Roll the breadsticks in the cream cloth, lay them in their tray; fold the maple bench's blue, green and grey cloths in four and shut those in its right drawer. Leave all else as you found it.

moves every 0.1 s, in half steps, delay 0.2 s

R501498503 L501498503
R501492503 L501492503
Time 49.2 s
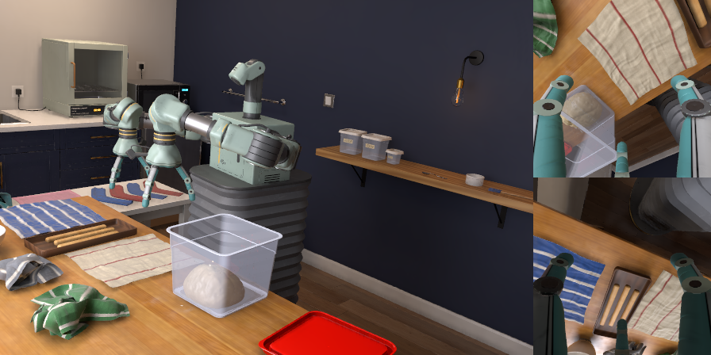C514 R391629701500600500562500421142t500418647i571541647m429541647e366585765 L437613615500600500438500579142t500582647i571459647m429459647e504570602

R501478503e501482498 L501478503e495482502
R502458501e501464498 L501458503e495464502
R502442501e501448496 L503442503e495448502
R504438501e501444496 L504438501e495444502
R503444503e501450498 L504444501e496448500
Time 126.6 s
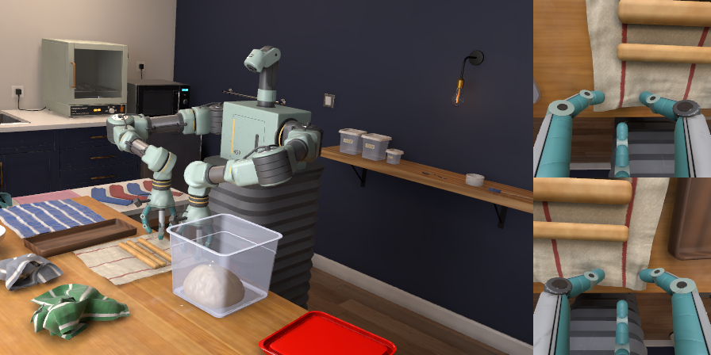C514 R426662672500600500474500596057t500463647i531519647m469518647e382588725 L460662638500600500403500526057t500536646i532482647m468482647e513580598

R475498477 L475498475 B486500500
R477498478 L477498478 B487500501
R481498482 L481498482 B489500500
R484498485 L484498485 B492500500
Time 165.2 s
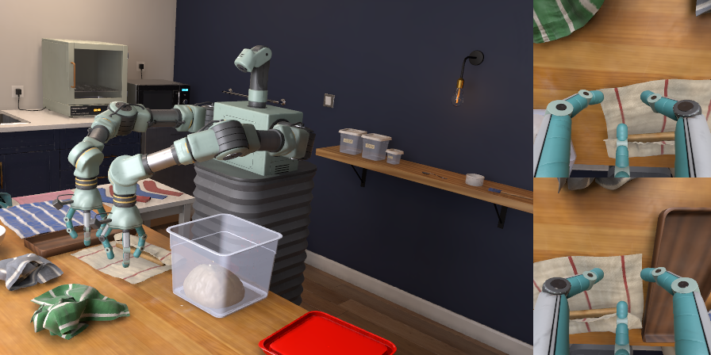C514 R381653625501600502467499594061t500462647i533519647m467519647e389575692 L417652594502600502402501518061t500539647i533481647m466481647e482567601

R505530504507488494500 L524530510506488496500
R504530506504490495500t500499500i501500500m499501500 L522530509504490495500t500502500i501499500
R504526506503492497500 L519526507504492495500
R504524506 L514524508
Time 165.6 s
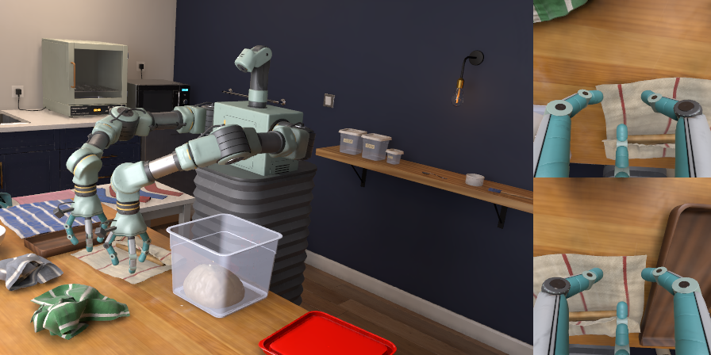C514 R382657625504600506461496592063t500461647i534520647m466520647e391579689 L421657595504600506401503512063t500540647i534480647m466480647e483570600

R502520505m499500500 L509520506i501500500
R503518503 L505518504
R503516503 L503514503
R503514503 L503514503
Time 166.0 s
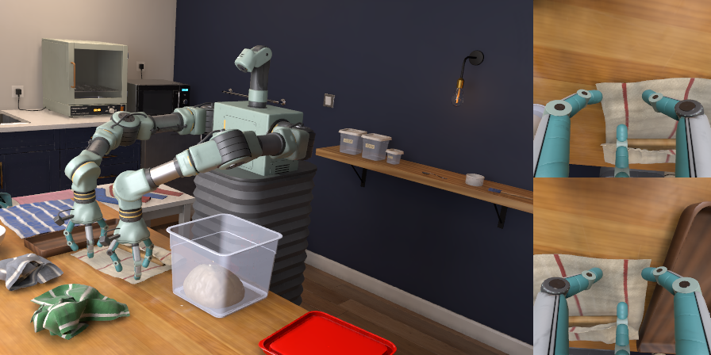C514 R382662625505600507459496591064t500460647i535520647m465520647e392582688 L423662596506600507401505510065t500541647i535480647m466480647e483573600

R500510504500500500500 L503512503
R502508505 L501508503
L501504503
Ri501501500
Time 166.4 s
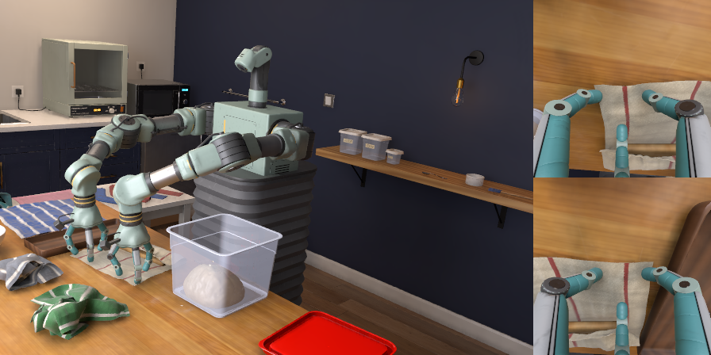C514 R382664625505600507459495591064t500460647i534520647m465520647e393583688 L423664596506600507401505510065t500541647i535480647m466480647e483574600

R503502503t500499500
hold
hold
hold
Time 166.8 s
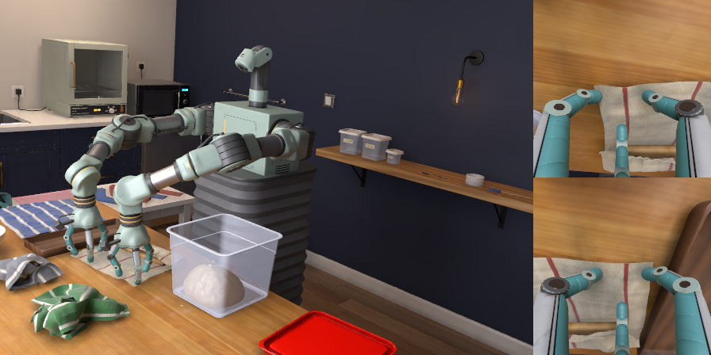C514 R382664625505600507459496591064t500460647i535520646m465520647e393584687 L422664596505600507401505510064t500540647i535480647m466480647e483574600

R504500506 L505502504t500500499
R505500509 L506500507
R508500512t500498500 L509500510
R511500515 L511500515
R513500520i501501501 L512500518t500500501
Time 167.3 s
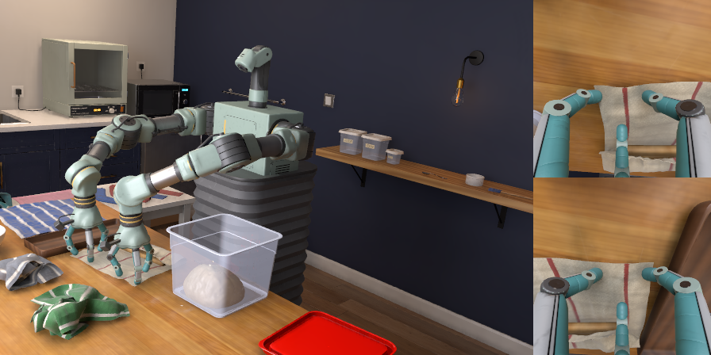C514 R382664625505600507459496591064t500460647i535520646m465520647e392583688 L423664596506600507401505510065t500540646i535480646m466480647e483574600

R515500521 L514498519
R515500521i501502501 L514498519
R513500520 L514500519
R513500520501500498500t500501500 L514500519i499499500
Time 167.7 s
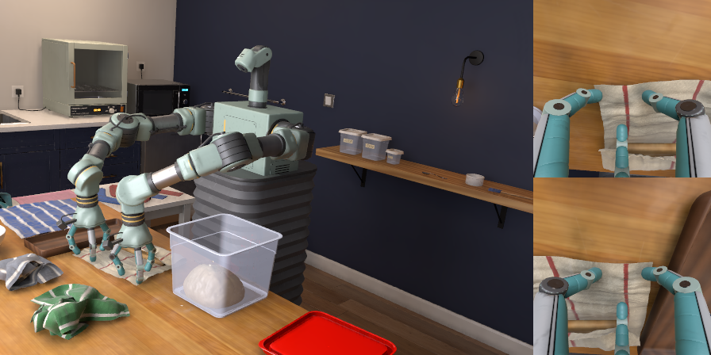C514 R384664627504600507458496591065t500459646i536520647m465520647e390582690 L424664598506600507401505510065t500540647i536480647m466480647e484573599

R513500520 L514500519
R513500520i500502500 L514500519
R513500520 L512498518
Ri499502500 L509498514
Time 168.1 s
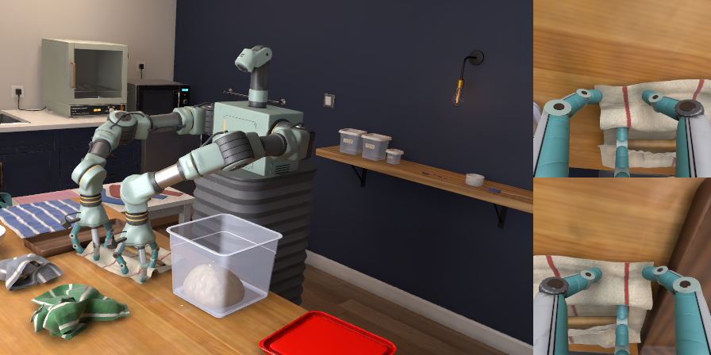C514 R385664630504600507458495591065t500459647i536520647m465520647e388581693 L426664601506600507401505510064t500540647i535480646m466480647e486572598

R506500511
hold
L503500503
Ri499501501
